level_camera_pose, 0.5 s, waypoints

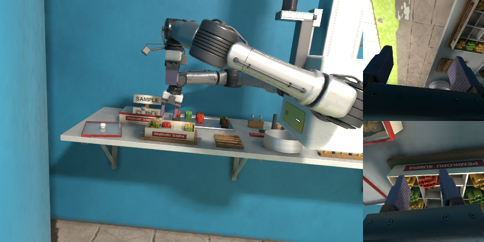R -36 320 1395, -16 99 1, 99 16 -5, 51. L -24 120 1070, 0 100 0, 4 0 100, 94. Base. Camera 407, 2 24 97, 100 -8 0
R491580599484599501599516495051 L494530518500600500504500600094 B500500500

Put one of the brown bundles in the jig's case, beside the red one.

R501582631500600500600500495051
